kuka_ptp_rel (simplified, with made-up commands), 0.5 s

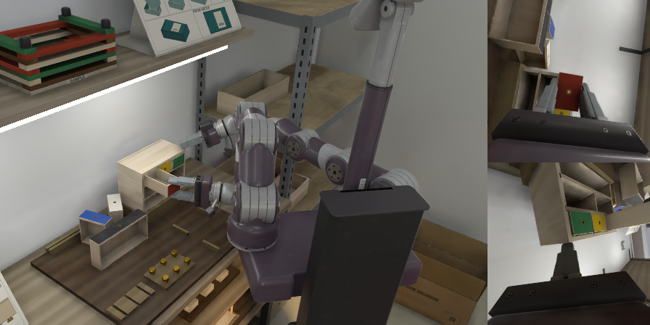R joints -29 91 -12 24 -108 -58 88, 581 306 235, 1 93 -38, -100 1 0, 0. L joints -9 36 50 99 82 -91 -85, 389 362 187, 29 96 0, 0 -1 100, 40. Torso joints 753. Base. Camera -866 490 1042, 83 -23 -51, -22 -97 8

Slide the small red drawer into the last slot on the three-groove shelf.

R: PTP_REL {A1 0.00, A2 0.20, A3 -0.02, A4 -0.40, A5 -0.13, A6 -0.06, A7 0.24}
R: GRIP(0.4)
L: PTP_REL {A1 0.72, A2 -1.11, A3 1.84, A4 -1.82, A5 -0.73, A6 0.12, A7 -1.09}
L: GRIP(30.5)
